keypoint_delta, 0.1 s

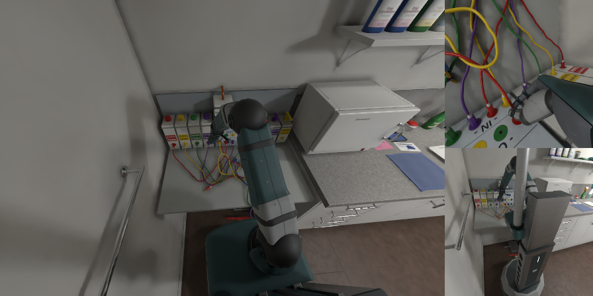R -19 694 677, 41 65 63, -81 58 -7, 0, tips 18 38 124, 18 55 126, 7 45 63. Base. Head -10 49. Camera 1661, 0 76 65, 100 0 0

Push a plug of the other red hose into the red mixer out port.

R499501506503495502496500502t499511496i500487495m500500502 B500500500 E499500
